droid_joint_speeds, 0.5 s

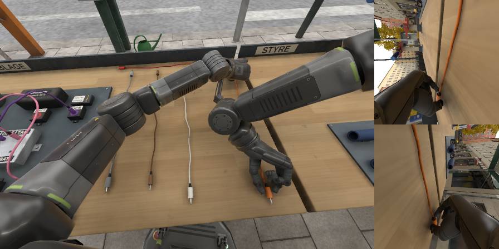R joints 125 13 -131 117 131 -102 147, 253 -179 11, -73 -15 -67, 17 -99 4, 10, tips 13 29 124, 15 64 125, 6 44 74, -10 40 66, -22 39 59. L joints 80 2 -69 62 47 -40 -42, 700 -121 11, 75 2 -66, -6 100 -4, 11, tips 13 -28 124, 15 -65 125, 7 -44 74, -10 -41 66, -22 -39 59. Torso joints 184. Base. Camera 151 10 415, 56 9 -82, 12 -99 -2

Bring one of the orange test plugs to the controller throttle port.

[-0.02, -0.01, -0.01, -0.01, -0.01, 0.01, -0.01, 1.00, 0.001, 0.010, -0.001, 0.002, -0.008, 0.000, 0.000, 0.000, 0.000, 0.000, 0.000, 0.000, 0.000, 0.000, 0.000, 0.00, 0.00, -0.02, -0.02, 0.02, 0.03, 0.00, 1.00, 0.001, -0.006, 0.001, 0.002, 0.011, 0.001, 0.000, 0.000, 0.000, 0.000, 0.000, 0.000, 0.000, 0.000, 0.000, 0.003, 0.000, 0.000, 0.000]
